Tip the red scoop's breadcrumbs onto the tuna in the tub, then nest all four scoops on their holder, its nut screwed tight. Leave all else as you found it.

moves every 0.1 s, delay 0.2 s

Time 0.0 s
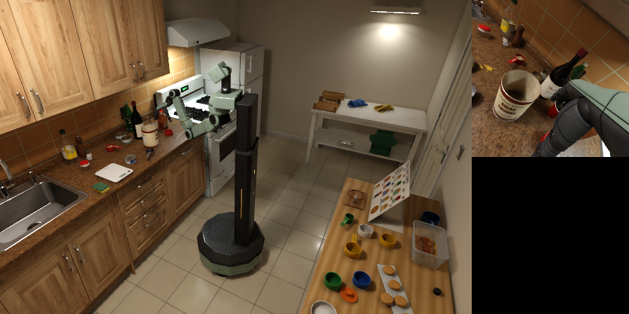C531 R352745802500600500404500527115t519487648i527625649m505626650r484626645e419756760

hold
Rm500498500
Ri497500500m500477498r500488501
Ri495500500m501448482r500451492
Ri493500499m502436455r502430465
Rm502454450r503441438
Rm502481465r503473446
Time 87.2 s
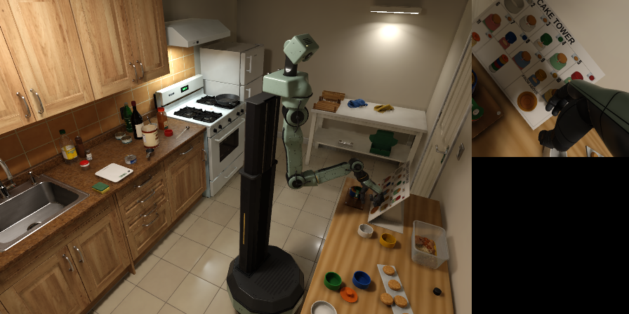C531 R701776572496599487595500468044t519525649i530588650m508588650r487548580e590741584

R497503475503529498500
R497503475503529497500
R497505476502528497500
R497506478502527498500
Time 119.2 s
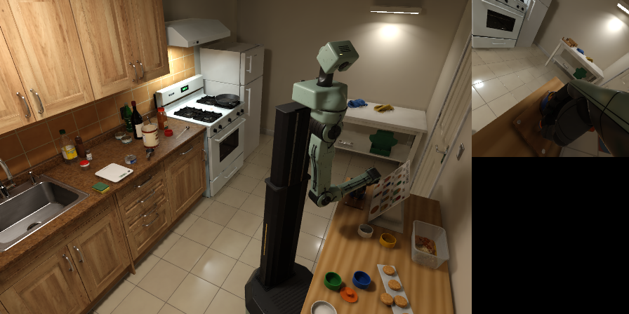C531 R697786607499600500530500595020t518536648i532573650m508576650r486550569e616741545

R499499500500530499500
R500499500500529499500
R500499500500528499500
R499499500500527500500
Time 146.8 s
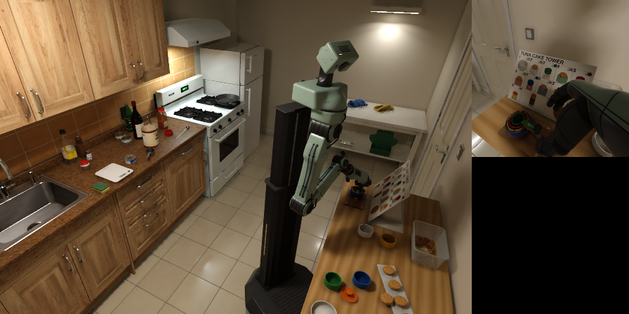C531 R687757599517587546594500466072t519510649i531601650m508602650r487548580e587739525

hold
hold
hold
hold
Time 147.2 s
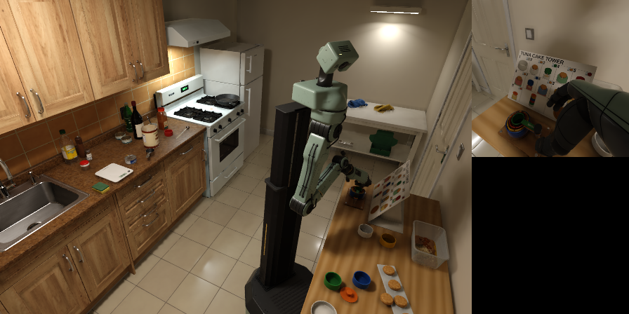C531 R687757599517587546594500466072t519510649i531601650m508602650r487548580e587739525

done
